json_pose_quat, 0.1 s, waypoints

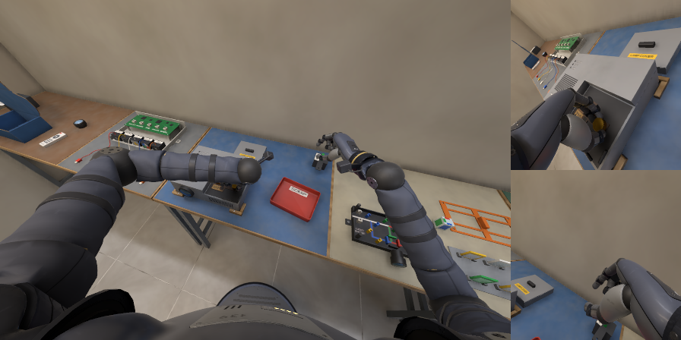R 574 -185 223, 49 41 -77, 84 2 55, 16, tips 15 25 125, 15 68 126, 6 44 75, -10 40 66, -22 39 59. L 498 112 83, 0 -1 -100, -68 -74 0, 17, tips 14 -31 124, 24 -62 125, 7 -63 125, -10 -43 56, -22 -42 50. Base. Head 4 50. Camera 126 6 632, 64 5 -77, 7 -100 0
{"right": {"position": [0.574, -0.185, 0.223], "rotation": [0.055, 0.612, 0.714, 0.337], "gripper": 0.016, "thumb": [0.015, 0.025, 0.125], "index": [0.015, 0.068, 0.126], "middle": [0.006, 0.044, 0.075], "ring": [-0.010, 0.040, 0.066], "little": [-0.022, 0.039, 0.059]}, "left": {"position": [0.498, 0.112, 0.083], "rotation": [0.002, 0.932, -0.363, 0.003], "gripper": 0.017, "thumb": [0.014, -0.031, 0.124], "index": [0.024, -0.062, 0.125], "middle": [0.007, -0.063, 0.125], "ring": [-0.010, -0.043, 0.056], "little": [-0.022, -0.042, 0.050]}, "base": [0.000, 0.000, 0.000], "head": [0.073, 0.877]}

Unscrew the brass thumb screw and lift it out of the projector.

{"right": {"position": [0.575, -0.186, 0.222], "rotation": [0.055, 0.608, 0.716, 0.339], "index": [0.016, 0.068, 0.126], "middle": [0.006, 0.044, 0.074], "little": [-0.021, 0.039, 0.060]}, "left": {"position": [0.498, 0.112, 0.081], "rotation": [0.000, 0.931, -0.365, 0.001], "gripper": 0.003, "thumb": [0.018, -0.041, 0.121], "index": [0.023, -0.058, 0.124], "middle": [0.006, -0.059, 0.123], "little": [-0.021, -0.042, 0.050]}, "head": [0.083, 0.875]}
